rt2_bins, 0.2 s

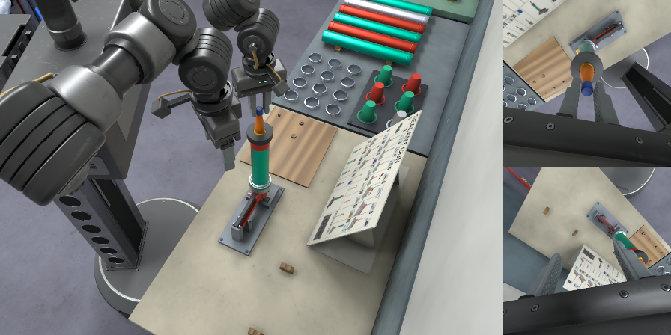R 379 -227 512, 0 0 -100, -48 88 0, 75. L 449 -37 421, 0 0 -100, -94 -34 0, 21. Base. Camera 472 -694 1109, -4 58 -82, 100 4 -2

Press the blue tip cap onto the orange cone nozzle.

0 128 128 128 128 128 128 81 127 128 133 128 128 128 186 128 128 128
